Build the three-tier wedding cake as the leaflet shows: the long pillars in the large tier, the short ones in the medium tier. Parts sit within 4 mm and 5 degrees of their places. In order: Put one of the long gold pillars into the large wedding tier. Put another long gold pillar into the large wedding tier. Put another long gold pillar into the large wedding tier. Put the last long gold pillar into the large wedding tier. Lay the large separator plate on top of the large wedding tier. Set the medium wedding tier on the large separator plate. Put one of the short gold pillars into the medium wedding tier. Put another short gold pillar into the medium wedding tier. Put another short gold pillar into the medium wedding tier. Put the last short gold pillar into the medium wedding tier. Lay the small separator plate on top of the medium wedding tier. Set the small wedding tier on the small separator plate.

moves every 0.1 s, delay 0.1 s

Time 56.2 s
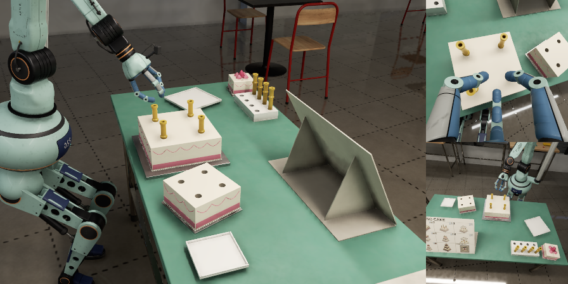C529 R451630578561579494469517406035t500474646i522512646m478512646e349526606

R509495555494488493500
R507500555494489494500
R507505555494489495500
R506509555493489495500
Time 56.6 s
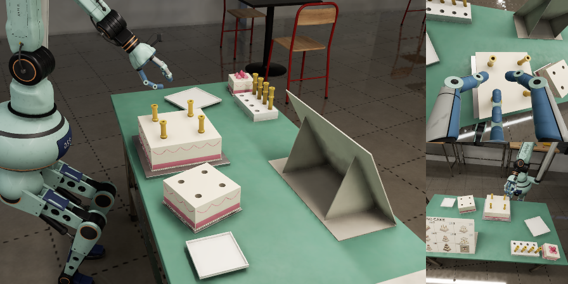C529 R455629604569572497488508401035t500474646i522512646m478512646e347526604

R505513555492490494500
R504517554492490494500
R503521553492491494500
R502523551491491493500
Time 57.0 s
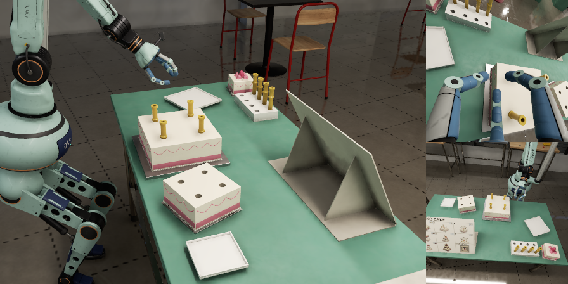C529 R457635624575567498500497400035t500474646i522512646m478512646e360528605

R501524551491491493500
R499525551491491493500
R498526549492491493500
R496526548492491493500
